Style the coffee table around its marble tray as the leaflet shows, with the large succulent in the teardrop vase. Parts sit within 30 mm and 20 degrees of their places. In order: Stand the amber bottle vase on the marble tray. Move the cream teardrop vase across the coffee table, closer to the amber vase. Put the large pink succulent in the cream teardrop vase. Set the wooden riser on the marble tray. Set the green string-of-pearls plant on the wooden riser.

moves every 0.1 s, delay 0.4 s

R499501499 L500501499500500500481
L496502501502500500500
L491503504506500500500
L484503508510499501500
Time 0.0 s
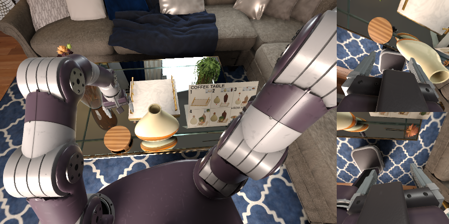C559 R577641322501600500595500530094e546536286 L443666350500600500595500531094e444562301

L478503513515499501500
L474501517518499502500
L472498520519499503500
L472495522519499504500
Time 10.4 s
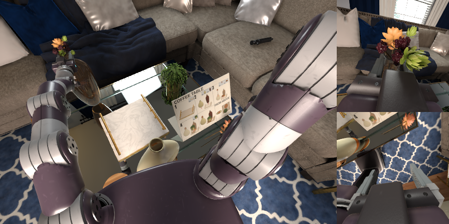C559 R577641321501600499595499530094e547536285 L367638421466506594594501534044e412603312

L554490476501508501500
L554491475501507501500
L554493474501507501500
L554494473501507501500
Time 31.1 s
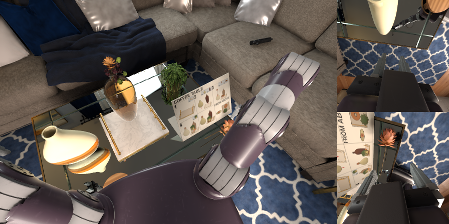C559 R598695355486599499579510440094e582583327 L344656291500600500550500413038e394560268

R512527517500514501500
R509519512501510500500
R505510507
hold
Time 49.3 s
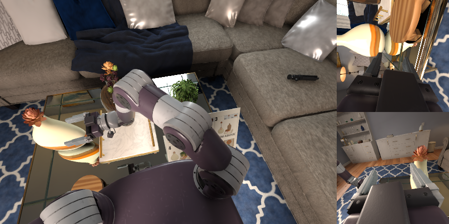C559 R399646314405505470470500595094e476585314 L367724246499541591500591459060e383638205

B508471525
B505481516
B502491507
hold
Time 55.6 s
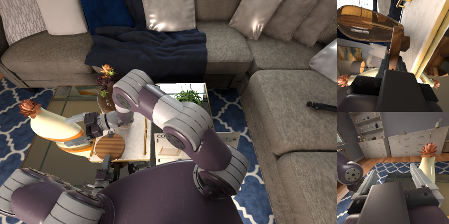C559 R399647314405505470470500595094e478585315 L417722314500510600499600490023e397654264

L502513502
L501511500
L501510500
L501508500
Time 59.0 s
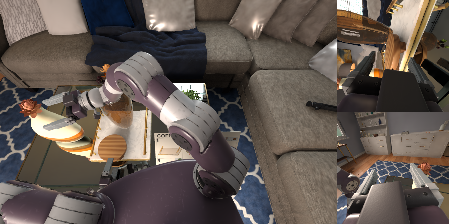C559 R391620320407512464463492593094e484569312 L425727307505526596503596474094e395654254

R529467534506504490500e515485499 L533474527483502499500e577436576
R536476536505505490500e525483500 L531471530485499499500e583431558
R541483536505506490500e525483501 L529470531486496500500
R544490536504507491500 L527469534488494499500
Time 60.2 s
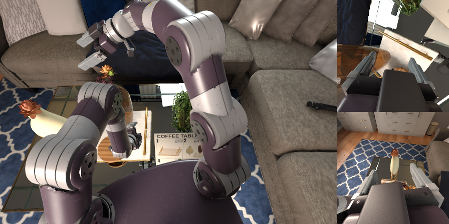C559 R428591361414549485475485596094e511549312 L459695341505575565523563426094e456587308

R548523526501509497500 L514491528498483493500
R548524525500509497500 L513494526498483493500
R547525525500509497500 L511498524499483492500
R547528524499509497500 L510502522499483491500
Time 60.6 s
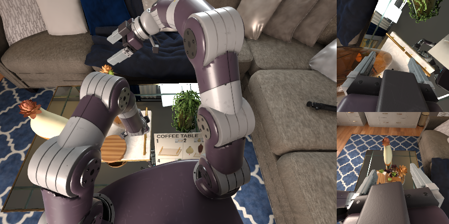C559 R446596372416554494484486598094e519548314 L465688353496580560544556430094e463576305

R547529523499509497500 L509504520499483491500
R547530522499510498500 L509506519500483491500
R546531521499510498500 L509509519501483491500
R545532520498510498500 L509513518501484490500
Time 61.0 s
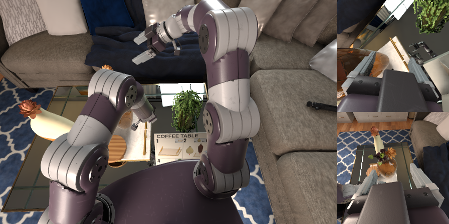C559 R469606385419558507498485599094e526549318 L471685366489583555569546444094e467576307

R545533520498510498500 L509516517501484490500
R545535519498511498500 L508520516501484490500
R544535518498511498500 L508523515502484489500
R544536517498512499500 L508526514502485488500
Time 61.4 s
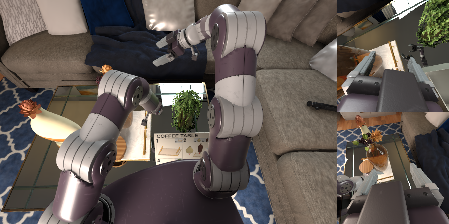C559 R488618394422561516511487599094e533553323 L475688375487584552586536463094e470581310

R544537516497512499500 L508529513503485488500
R543538515497512499500 L507531511503486488500
R542539515497512499500 L507533509503486487500
R542541514497512498500 L507537508503487487500
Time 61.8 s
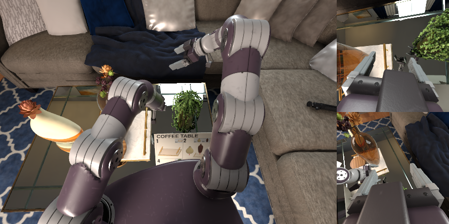C559 R507631403427563526525490596094e541559329 L479696382489586551596522485094e472590314

R541542512496513498500 L507539507503488488500
R541543511496514499500 L505533506503490490500
R539544510496514499500 L503523504502493493500
R538545508495514499500 L502512502501497496500
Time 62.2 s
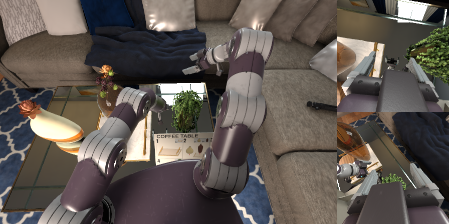C559 R526647410433566535541494591094e550569335 L483709387493585551600505506094e472604317

R537547506495515499500
R536548505495516499500
R535550503494516498500 L499501499
R532552501494516498500
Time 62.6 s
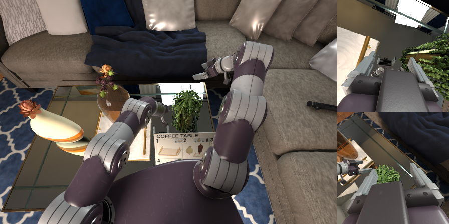C559 R543664415441569542557499582094e558581339 L485721389497585553598492518094e472619317

R530553498494517498500
R527555495493518498500
R525556492492518498500
R520556489492518498500
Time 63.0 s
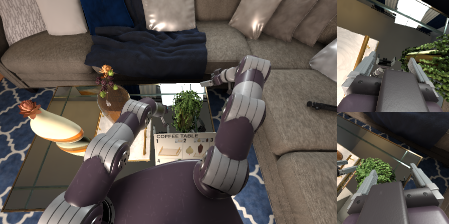C559 R556681417451573547572504569094e565595342 L485721389498585553598491518094e472620317

R515552487493517498500
R510542488495514498500
R506529490496510498500
R502515494
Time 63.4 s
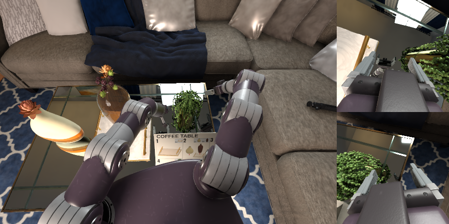C559 R570706415466580550588509547094e569610343 L485721389498585553598491518094e472620317

hold
R499502499
hold
hold
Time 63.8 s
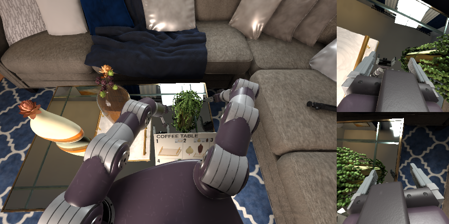C559 R574720412476584549595509531094e569621342 L485721389498585553598491518094e471620317

hold
R498499499 L499500499
L498500498
hold
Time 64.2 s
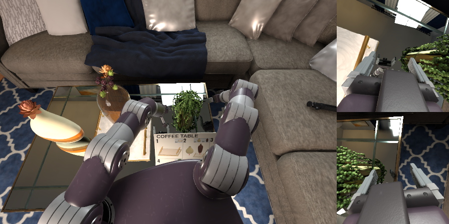C559 R574721411477584549595509530094e568622343 L485721389498585553598491518094e472620317

R499500499
hold
L500500499
R498505500 L500505500
R496514502 L502514503
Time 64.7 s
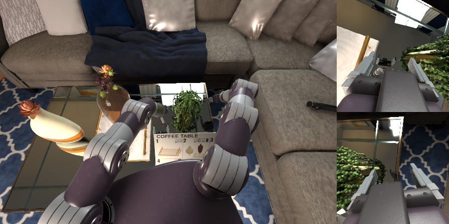C559 R574721411477584549595509530094e568621343 L485721389498585553598491518094e471620317

R493521503 L503522505
R491523503 L505523507
R489519501 L509518507501500500500
R487511499 L513511506
R486504497 L514505505
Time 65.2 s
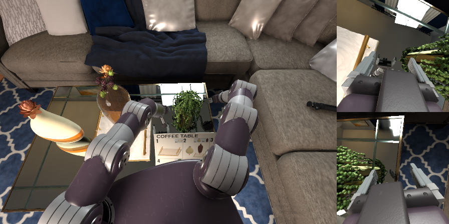C559 R573722411477584549595509530094e568624343 L485722389498585553598491518094e471623318

R487501497 L513502504
R488500497 L511501503
R490501497499500501500
hold
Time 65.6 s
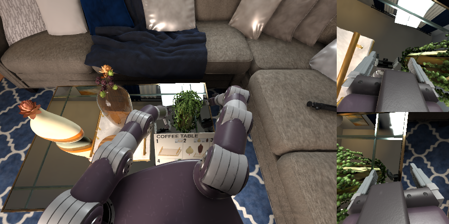C559 R569731412477584548595509530094e565631342 L488730392497585553598491518094e473635315

hold
hold
R493499497 L505496500
R494495497 L504493500
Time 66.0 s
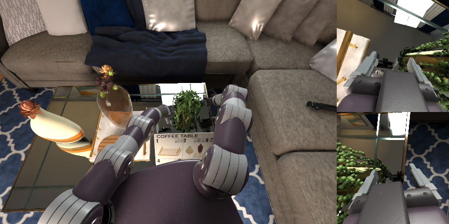C559 R566730412479584549596507529089e563630344 L491731393498585553598491518090e473638314

R495492497 L504490501
R495492497 L503489501
hold
R494498497
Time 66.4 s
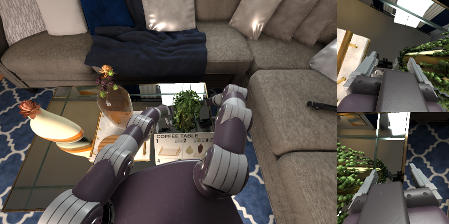C559 R566730412479585549596507529090e563630343 L491731393498585553598491518090e473638314

hold
hold
R493490496 L505487500
R492479495 L505476499
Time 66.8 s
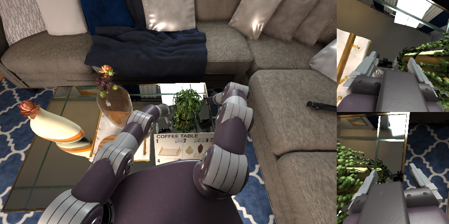C559 R566728412479585549596507529091e563627344 L490729393498585553598491518091e473634315

R490467491 L504464496
R488462485499500503500 L502458492501501500500
R486457480500501503500 L500453489501502500500
R485458478 L498454485500502500500
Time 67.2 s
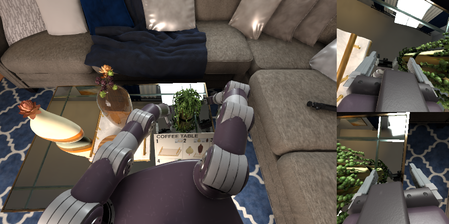C559 R566725412479585549596506529090e563625343 L490726392497585553598492518090e474632315

R484458477499501502500 L496457483500502499500
R483461478 L495460482
R483469479499501503500 L496467485500501500500
R485479483 L498476488
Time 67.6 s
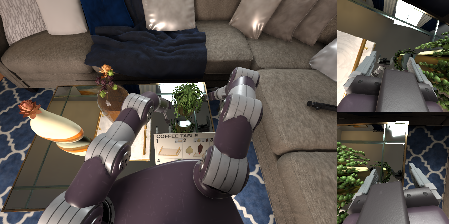C559 R565712408480584550596507527089e562608343 L489712390498584554598492517089e474612317

R488490490 L501488493500501500500
R490496495
hold
hold
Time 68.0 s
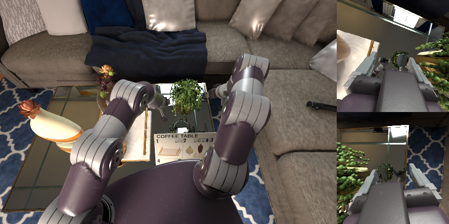C559 R562695400481584550597507525089e560590338 L486695384500584554599491515089e472594315

R489493492 L501492492
R485485487 L498483487
R481474480500500502500 L493474483501501500500
R478469475 L490470478
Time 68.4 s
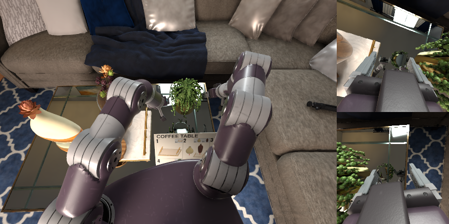C559 R561693399481585550597507525089e559587337 L485693383500585553599491514089e471591314

R475467473 L488468475
R474469473 L486468474
R472470473 L485469474
R471471472 L483471473
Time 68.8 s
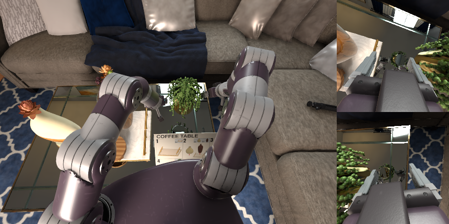C559 R558685394482584550597507524089e557580333 L482686379500584554599491513089e469584311

R470472471 L482474472
R468474470 L480476472
R467477470 L479478471
R465479470 L477479470500499501500
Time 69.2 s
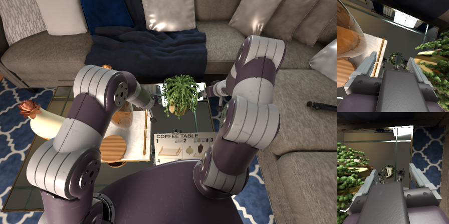C559 R551674386482584550597507524089e552567324 L476674371501584554599491513089e464570303

R464481470500498502500 L476482469e486472473
R463482470 L475486468500498500500e486475473
R462487471499497503500 L474489469e486479471
R462490472e485481474 L473491471e486483469
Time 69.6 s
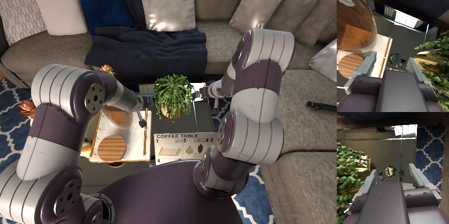C559 R541662373482585550597507524088e545556313 L465661358501584554599491513089e457559291

R467492476e488483480 L478494477499499501500e490487474
R474494482500498502500e493488490 L484498483e494492480
R482498490 L492502490e498493490
R488501495 L498504495500499501500e500492500
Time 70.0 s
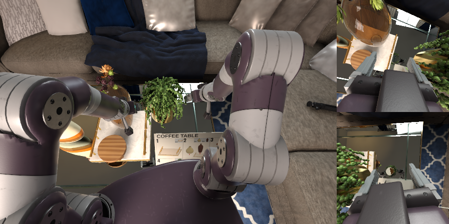C559 R529654363481585550596507525088e538548301 L454654347500584554598490515088e450550278

Le502491505
Re499496494 L502504499
hold
hold
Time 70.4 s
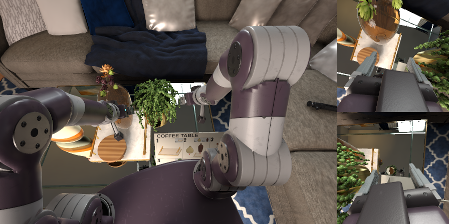C559 R523651358480585549596507526088e535544297 L448651341500584554598491515088e446549269

R491500496 L500503498
R485501491 L493503493
R478500488501498502500 L486503487500499501500
R476500486e493493490 L483503485e495497484
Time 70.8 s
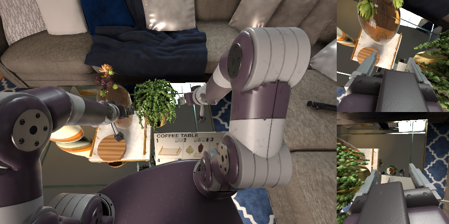C559 R523651358480585549596507526088e535544296 L448651340499584554598491516088e446548269

R477500487500498502500e494492493 L484504487500499500500e496492494
R479502489 L486505489e496486503
R479502490500498502500 L486504488500499500500e495485504
R479501489 L484502489
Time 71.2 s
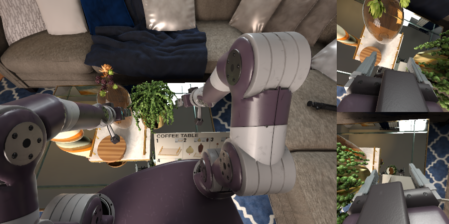C559 R520651355480585549596507527088e534545293 L445651338499584554598491516088e445549264

R475500487501498502500e496498486 L482501486499498501500
R466502482501497502500 L475503480499498501500e491488496
R457506477500497503500e489496493 L468506473500497501500e487490494
R453510476500496503500e482494505 L464510471500496501500e494494491
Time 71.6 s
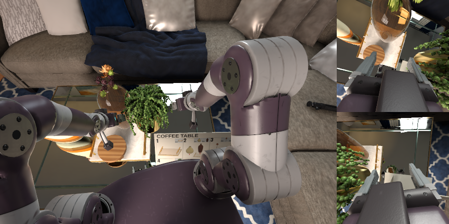C559 R513652351479585549596507529089e532545290 L438652332499584554598490518089e443547265

R453512478500496502500e487494504 L464513472499496501500e484498494
R453515481500495502500 L465517473499496501500
R454517483500495502500 L467519474499495501500
R455519487500494502500 L468522477499495501500
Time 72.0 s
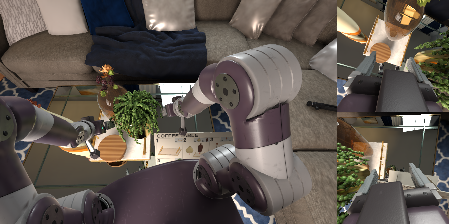C559 R501654345478585548595508531089e529547287 L426654324497584554597490520090e438544266

R459519490500494502500 L472523480499495501500
R466516493500495502500 L479520485499496501500
R477511494 L488514491
R487505496 L498508494499498500500
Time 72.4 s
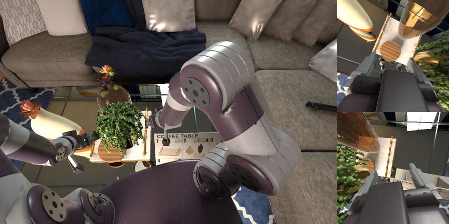C559 R485662338475585547593507536090e518550292 L411661313494584554596491526090e428547267

R493500498 L504504496
hold
hold
R487506502500497502500 L500509498500499500500
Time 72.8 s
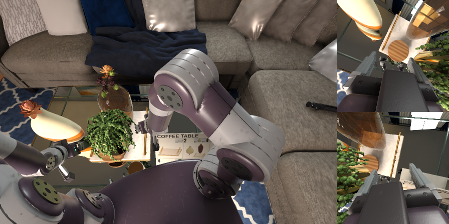C559 R475668335474585546591507540090e507556295 L402667308491584553595491530090e418553268

R478515502500496502500 L493518496500498500500
R469523503501495501500 L486527494499496500500
R463530505501494502500 L482534493499495500500
R463535507500494502500 L481539496500495500500
